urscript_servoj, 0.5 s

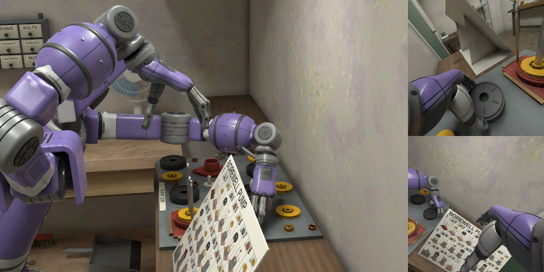R joints 36 122 50 113 118 -89 45, 379 -243 393, 0 0 -100, 100 0 0, 96, tips 15 -12 123, 21 106 124, 4 106 125, -13 107 122. L joints 116 13 -78 47 114 -83 -62, 592 2 37, -17 3 -98, 11 99 1, 80, tips 14 -1 124, 24 -99 125, 6 -93 126, -10 -40 62. Torso joints 297. Base. Camera 344 -1233 707, 9 94 -33, 99 -10 -3
servoj([0.6356, 2.1359, 0.8735, 1.9752, 2.0541, -1.5447, 0.7902]) # right
rq_move(0) # right
set_thumb([0.015, -0.012, 0.123]) # right
set_index([0.021, 0.106, 0.124]) # right
set_middle([0.004, 0.106, 0.125]) # right
set_ring([-0.013, 0.107, 0.122]) # right
servoj([2.0299, 0.2227, -1.3635, 0.8228, 1.9917, -1.4490, -1.0736]) # left
rq_move(43) # left
set_thumb([0.014, -0.001, 0.124]) # left
set_index([0.024, -0.099, 0.125]) # left
set_middle([0.006, -0.093, 0.126]) # left
set_ring([-0.010, -0.040, 0.062]) # left
set_torso([0.297])
set_base([0.000, 0.000, 0.0000])

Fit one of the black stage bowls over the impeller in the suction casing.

servoj([2.1517, 0.3871, -1.3559, 1.1705, 2.0559, -1.4332, -0.7885]) # left
rq_move(82) # left
set_thumb([0.016, -0.019, 0.125]) # left
set_index([0.023, -0.084, 0.127]) # left
set_middle([0.006, -0.088, 0.126]) # left
set_ring([-0.010, -0.041, 0.057]) # left
set_base([0.000, 0.000, 0.0001])
